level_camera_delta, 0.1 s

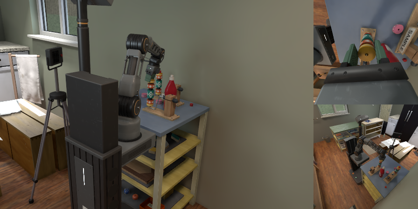R -26 397 1569, -24 97 10, 40 1 91, 45. Base. Camera 1527, 2 35 94, 100 -6 0

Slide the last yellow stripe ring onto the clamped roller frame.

R500505500500500500491 B500500500
